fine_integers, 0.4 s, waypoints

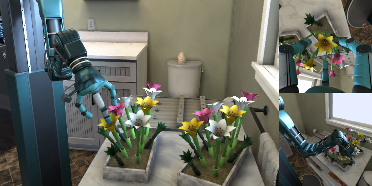R 495 -77 226, 7 37 -93, -91 40 9, 82, tips 0 -50 153, 43 25 153, -43 25 153. Base. Camera 1206 -621 585, -67 67 -32, 71 71 0
49519,-7702,22578,-15411,23911,4027,8247,0,-4951,15257,4262,2461,15260,-4320,2494,15272,0,0,0

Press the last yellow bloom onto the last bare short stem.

48557,-9081,27452,-15314,24002,4055,8302,0,-4957,15208,4304,2461,15263,-4364,2554,15289,-7,0,4
